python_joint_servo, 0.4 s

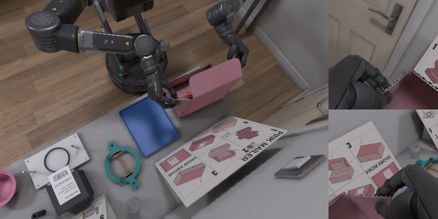R joints 121 44 -106 108 40 -65 151, 663 -157 197, 64 52 -57, 63 -77 1, 0, tips 15 40 123, 25 52 126, 7 55 125, -10 41 58, -21 40 53. L joints 89 35 -64 107 26 -86 132, 661 124 197, 66 -49 -57, -60 -80 0, 0, tips 16 -40 124, 21 -55 126, 4 -53 125, -12 -52 120, -27 -51 109. Torso joints 165. Base. Camera 822 -371 851, -22 23 -95, 50 86 9
right.servo_j([2.110, 0.766, -1.851, 1.880, 0.696, -1.127, 2.632])
right.gripper.move(0.000)
right.move_thumb(0.015, 0.040, 0.123)
right.move_index(0.025, 0.052, 0.126)
right.move_middle(0.007, 0.055, 0.125)
right.move_ring(-0.010, 0.041, 0.058)
right.move_little(-0.021, 0.040, 0.053)
left.servo_j([1.545, 0.618, -1.121, 1.863, 0.454, -1.494, 2.299])
left.gripper.move(0.000)
left.move_thumb(0.016, -0.040, 0.124)
left.move_index(0.021, -0.055, 0.126)
left.move_middle(0.004, -0.053, 0.125)
left.move_ring(-0.012, -0.052, 0.120)
left.move_little(-0.027, -0.051, 0.109)
torso.move(0.165)
base.move(0.000, 0.000, 0.000)

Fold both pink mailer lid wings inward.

right.servo_j([2.117, 0.670, -1.849, 1.884, 0.706, -1.242, 2.722])
right.move_thumb(0.018, 0.051, 0.119)
right.move_index(0.022, 0.042, 0.122)
right.move_middle(0.006, 0.049, 0.123)
right.move_ring(-0.010, 0.041, 0.057)
right.move_little(-0.021, 0.041, 0.052)
left.servo_j([1.571, 0.525, -1.156, 1.849, 0.418, -1.602, 2.367])
left.move_thumb(0.016, -0.052, 0.120)
left.move_index(0.020, -0.047, 0.123)
left.move_middle(0.005, -0.049, 0.123)
left.move_ring(-0.012, -0.052, 0.121)
